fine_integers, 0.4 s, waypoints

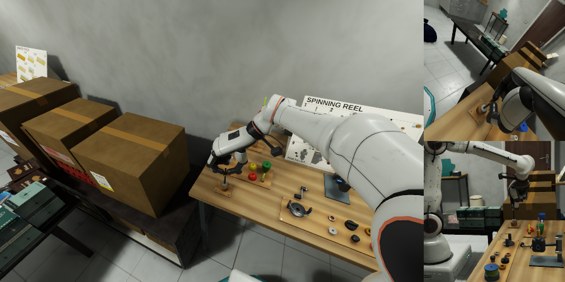R 411 300 96, -5 1 -100, -30 95 3, 0, tips 25 51 155, 26 81 157, 9 62 95, -14 59 85, -30 57 77. Camera 19 190 607, 70 29 -66, 39 -92 0
41086,29966,9579,4677,-30556,-294,0,2458,5090,15463,2555,8129,15732,941,6205,9534,-1406,5904,8523,-3018,5741,7707

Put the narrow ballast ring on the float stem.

41078,30009,4959,4542,-30523,-343,58,2481,5376,15353,2584,7805,15567,937,6216,9563,-1417,5900,8510,-2958,5747,7727
